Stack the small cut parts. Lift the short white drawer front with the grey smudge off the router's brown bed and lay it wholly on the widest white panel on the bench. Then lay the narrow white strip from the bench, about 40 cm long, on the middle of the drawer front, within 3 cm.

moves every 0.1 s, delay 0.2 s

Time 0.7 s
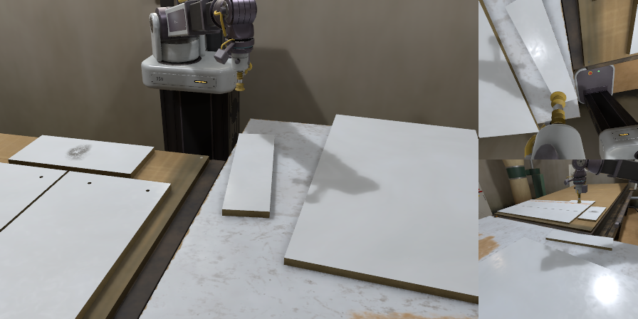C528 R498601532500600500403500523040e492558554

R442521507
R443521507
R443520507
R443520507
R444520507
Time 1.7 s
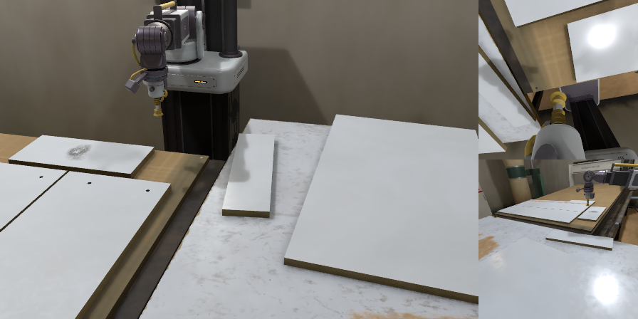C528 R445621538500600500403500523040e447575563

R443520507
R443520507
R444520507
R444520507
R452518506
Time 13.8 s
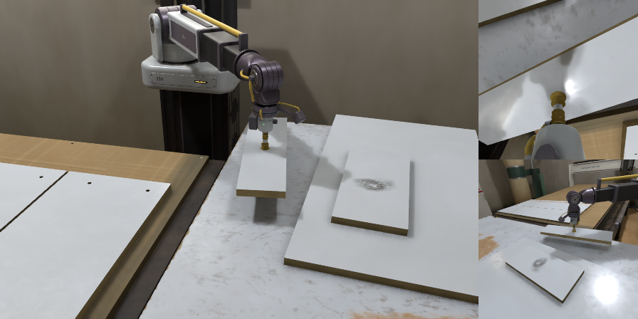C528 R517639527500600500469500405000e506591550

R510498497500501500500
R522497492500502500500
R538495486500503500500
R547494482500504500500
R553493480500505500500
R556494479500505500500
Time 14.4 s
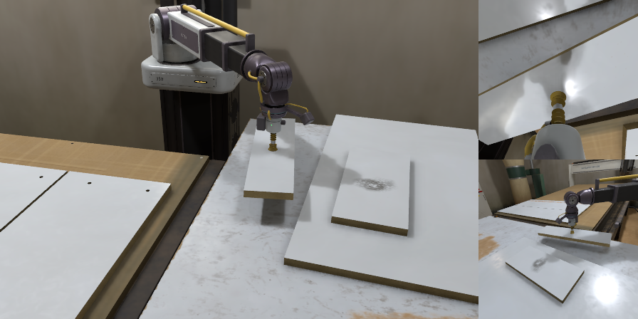C528 R522639525500600500468500405000e512590547

R556494479500505500500
R556494479500505499500
R555493480500505499500
R555493479500505500500
R556495479500505500500
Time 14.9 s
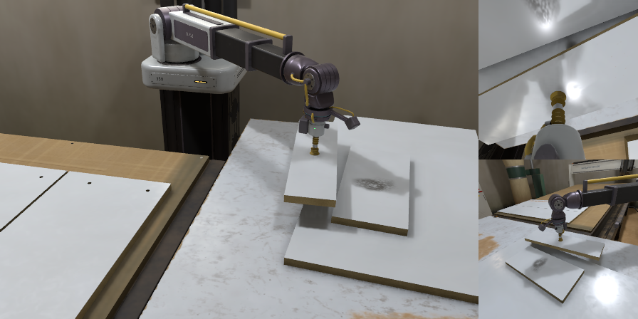C528 R550637515500600500459500409000e537589536

R555499479500505500500
R550508482500505499500
R542517484500504500500
R527522490500503500500
R513521495
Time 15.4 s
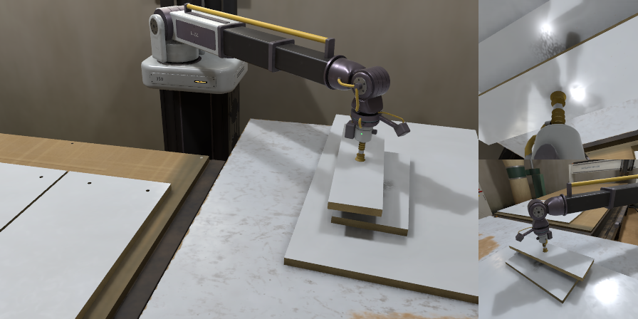C528 R576637505500600500452500413000e561589525

R502515500
R500509501
hold
hold
R500504500500500500530
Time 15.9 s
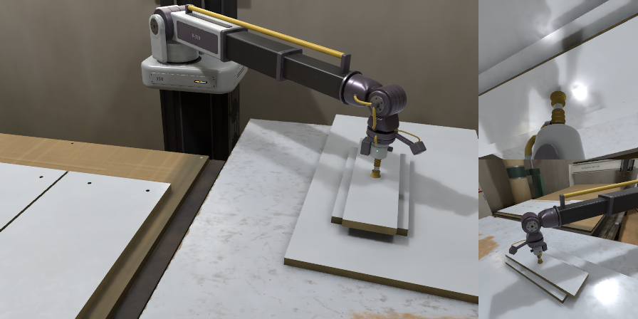C528 R583645502500600500449500414000e568596522

hold
hold
hold
R499498500
R499490500
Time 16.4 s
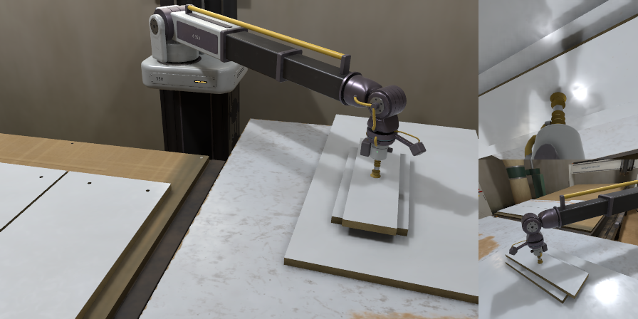C528 R583646502500600500449500414040e568597522

R499480501
R497466504
R494456508
R490452513
R488454517
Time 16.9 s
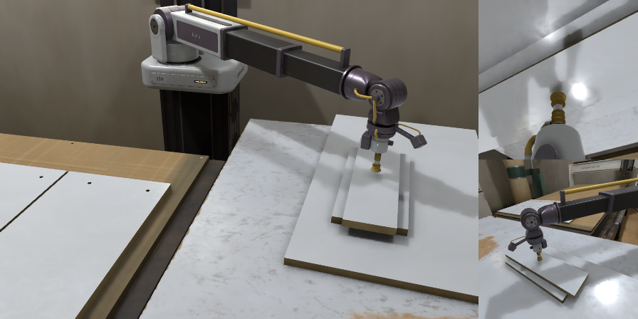C528 R583640503500600500449500414040e567591522

R488463517
R490472514
R494485508
hold
hold
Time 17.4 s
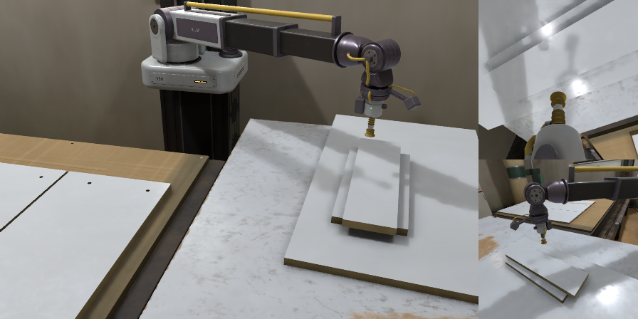C528 R578620509500600500449500414040e562574529

R500500500
hold
hold
hold
hold
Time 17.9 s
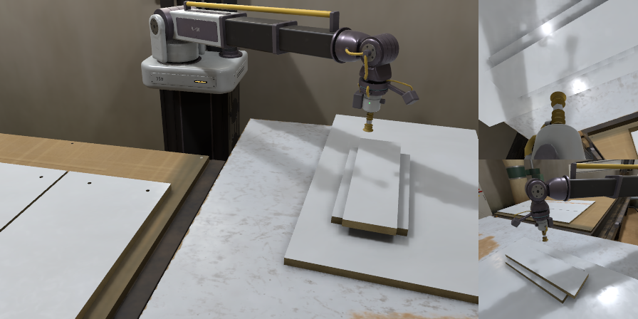C528 R577619510500600500449500414040e562573530

hold
hold
hold
hold
hold
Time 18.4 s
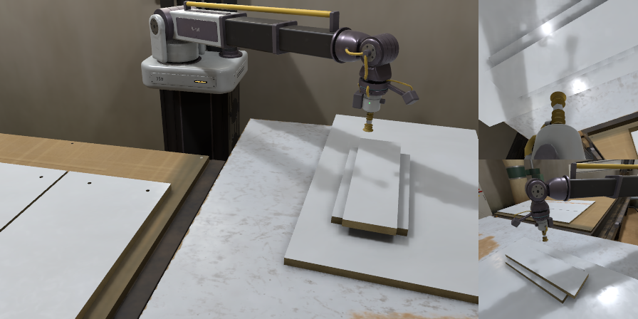C528 R577619510500600500449500414040e562573530

done
